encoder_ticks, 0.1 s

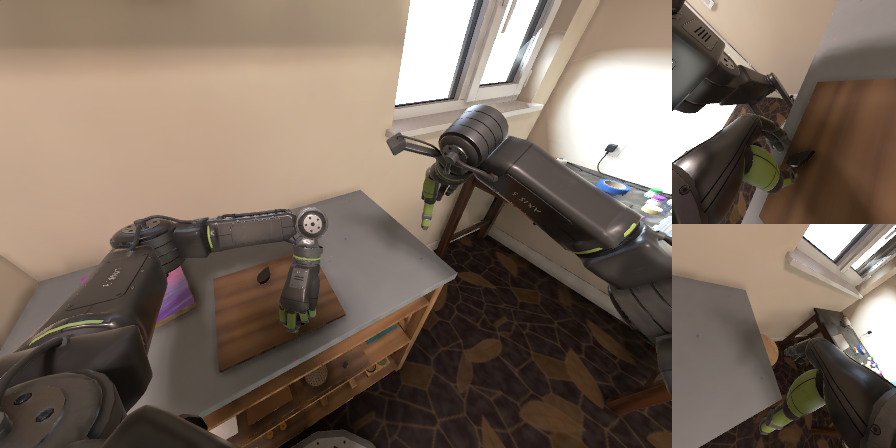R joints 88 16 -65 87 -128 98 -120, 568 -30 246, 0 0 -100, 100 0 0, 96, tips 15 -12 123, 21 106 124, 4 106 125, -13 107 122, -28 104 102. L joints 72 47 -81 105 110 -104 -112, 331 204 49, 0 0 -100, 99 11 0, 32, tips 15 -24 124, 24 -70 125, 6 -70 125, -10 -40 66, -21 -39 59. Torso joints 369. Base. Camera 104 29 548, 73 25 -64, 33 -94 0
3048,2233,1306,3041,590,3161,681,96,15,-12,123,21,106,124,4,106,125,-13,107,122,-28,104,102,2863,2580,1124,3246,3305,862,773,32,15,-24,124,24,-70,125,6,-70,125,-10,-40,66,-21,-39,59,369,0,0,2048

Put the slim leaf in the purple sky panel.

3048,2233,1306,3040,590,3161,681,96,15,-12,123,21,106,124,4,106,125,-13,107,122,-28,104,102,2848,2578,1119,3237,3291,871,760,32,15,-23,124,24,-71,125,6,-70,125,-10,-40,65,-21,-39,59,369,0,0,2048
